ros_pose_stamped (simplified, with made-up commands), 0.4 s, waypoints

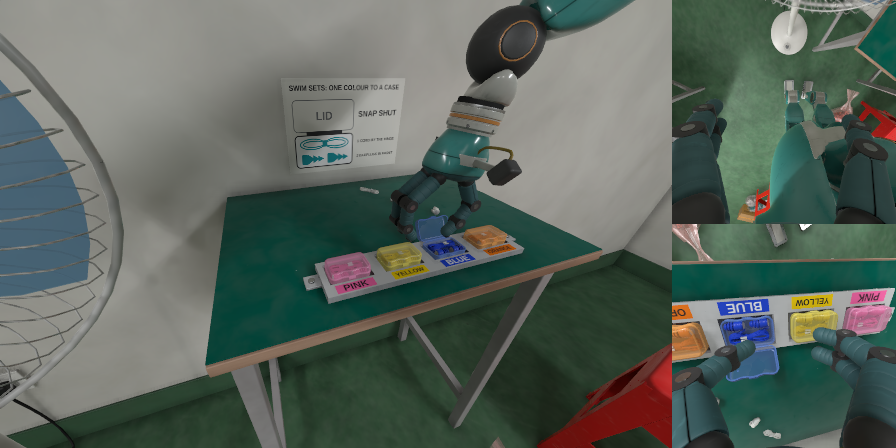R 293 -383 47, 9 18 -98, 43 88 20, 60, tips 0 -39 138, 12 38 139, -12 38 139. L 259 169 317, 0 0 -100, 0 -100 0, 126, tips 0 75 145, 12 -74 147, -12 -74 147. Base. Head -45 31. Camera 171 -64 248, 61 -61 -51, -71 -71 0
right_pose: {position: {x: 0.2932, y: -0.3831, z: 0.0469}, orientation: {x: 0.225, y: 0.969, z: 0.099, w: 0.023}}
right_gripper: {position: 0.0598}
right_thumb: {thumb_x: 0.0000, thumb_y: -0.0393, thumb_z: 0.1376}
right_index: {index_x: 0.0115, index_y: 0.0378, index_z: 0.1386}
right_middle: {middle_x: -0.0115, middle_y: 0.0375, middle_z: 0.1388}
left_pose: {position: {x: 0.2587, y: 0.1694, z: 0.3173}, orientation: {x: 1.000, y: 0.002, z: -0.002, w: 0.000}}
left_gripper: {position: 0.1261}
left_thumb: {thumb_x: 0.0000, thumb_y: 0.0751, thumb_z: 0.1454}
left_index: {index_x: 0.0115, index_y: -0.0741, index_z: 0.1465}
left_middle: {middle_x: -0.0115, middle_y: -0.0741, middle_z: 0.1465}
base: {forward: 0.0000, left: 0.0000, turn_left: 0.000}
head: {pan: -0.786, tilt: 0.540}

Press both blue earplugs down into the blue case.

right_pose: {position: {x: 0.2903, y: -0.3880, z: 0.0454}, orientation: {x: 0.225, y: 0.969, z: 0.099, w: 0.022}}
right_gripper: {position: 0.0603}
right_thumb: {thumb_x: 0.0000, thumb_y: -0.0389, thumb_z: 0.1376}
right_index: {index_x: 0.0115, index_y: 0.0376, index_z: 0.1380}
right_middle: {middle_x: -0.0115, middle_y: 0.0374, middle_z: 0.1383}
left_pose: {position: {x: 0.2587, y: 0.1694, z: 0.3171}, orientation: {x: 1.000, y: 0.002, z: -0.002, w: 0.000}}
base: {forward: -0.0001, left: 0.0000, turn_left: 0.000}
